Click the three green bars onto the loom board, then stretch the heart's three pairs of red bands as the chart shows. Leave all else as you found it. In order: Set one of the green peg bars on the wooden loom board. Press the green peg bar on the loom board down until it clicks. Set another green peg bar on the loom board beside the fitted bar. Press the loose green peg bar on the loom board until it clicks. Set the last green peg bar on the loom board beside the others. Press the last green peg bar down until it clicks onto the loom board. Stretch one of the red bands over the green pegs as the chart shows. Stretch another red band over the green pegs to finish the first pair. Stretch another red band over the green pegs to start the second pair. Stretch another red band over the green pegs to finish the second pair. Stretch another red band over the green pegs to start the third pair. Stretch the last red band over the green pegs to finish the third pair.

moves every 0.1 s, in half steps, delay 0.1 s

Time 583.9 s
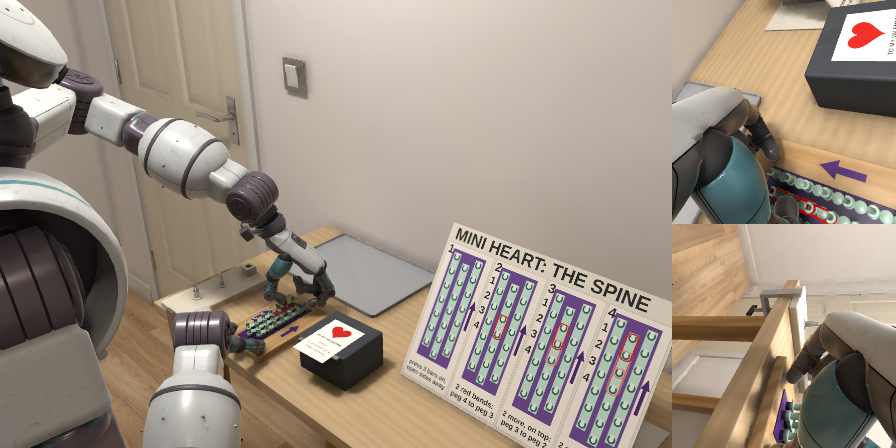C526 R443702538551563559428494569045t513514651i520604653m508555593e439707385 L471700563482598494402482498026t524474633i525410635m509445593e356596606

L501508503
Rt512501501i503500501
Rt512502501 L501506503
hold
Ri504500501 L501504504
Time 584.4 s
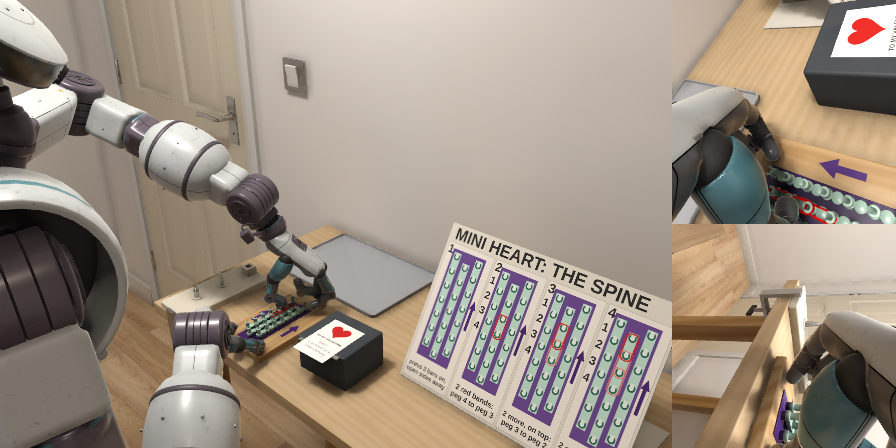C526 R443702538551563559428494569045t513513651i520603653m508555593e439707386 L471701563482598494402482498026t524474633i525410635m509445593e357597606

Rt513503502 L499504504
hold
Rt512504501
L501504503
L501506503
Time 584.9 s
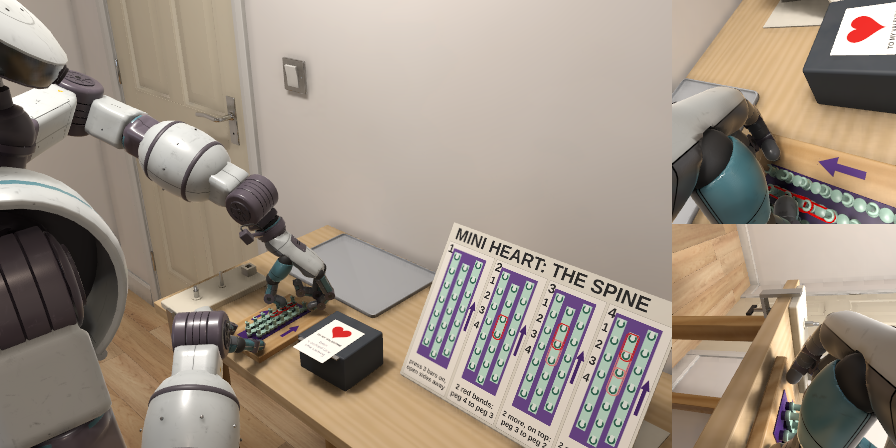C526 R443702538551563559428494569045t513514652i520603653m508555593e438707386 L470701563482598494402482498026t524474633i525410635m509445593e356597606

Rt512504501i505500501
hold
Rt512505501 Lt501500501
hold
Rt511505501i505499500
L499502504
L499500504
Rt511505501 L499496502t500502501
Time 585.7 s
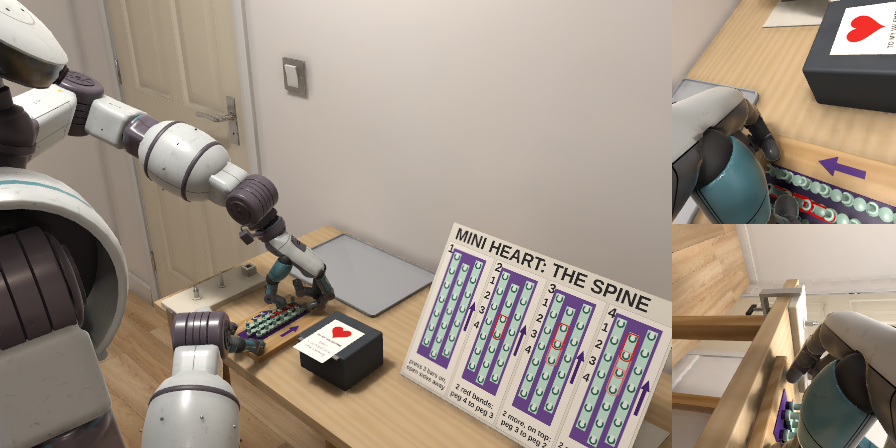C526 R443702538551563559428494569045t513514651i521604653m508555593e438707385 L470701563481598494402481498025t524473633i525410635m509445593e356597606

Rt511506501i505498501 L499492502
L492492491t500501500
L484498478
L488504481
Rt510506500i505497501
